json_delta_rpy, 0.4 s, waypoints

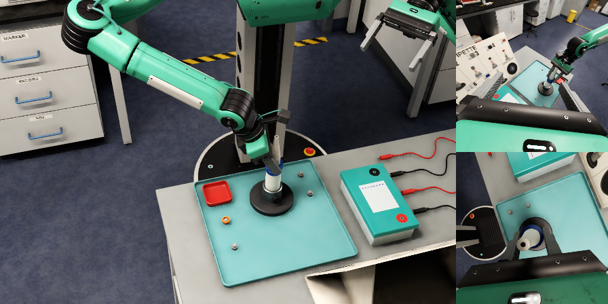R 538 -145 153, 6 47 -88, 99 -12 0, 41. L 513 107 422, 54 -68 -49, -79 -61 -3, 110. Camera 1448 -444 1191, -67 14 -73, 20 98 0

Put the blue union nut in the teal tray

{"right": {"position": {"x": 0.4, "y": -0.2, "z": -0.6}, "rotation": {"roll": 0.0, "pitch": 0.3, "yaw": 44.0}, "grip": 0.30}, "left": {"position": {"x": -0.2, "y": -0.3, "z": 0.2}, "rotation": {"roll": 0.0, "pitch": -0.1, "yaw": 0.0}}}
